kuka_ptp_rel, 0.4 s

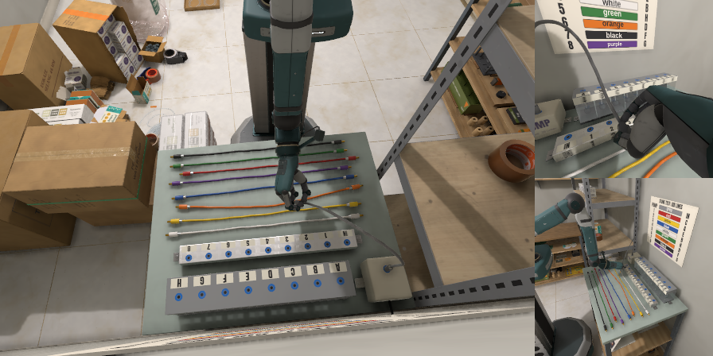R joints -2 56 122 -59 54, 611 60 99, 51 51 -69, 78 -61 13, 0, tips 17 37 106, 19 53 108, 7 45 63. Torso joints 707. Base. Camera 884 -10 827, -44 -3 -90, -1 100 -3

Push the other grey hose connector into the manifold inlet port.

PTP_REL {A1 -7.57, A2 8.98, A3 -7.04, A4 -11.38, A5 20.34}
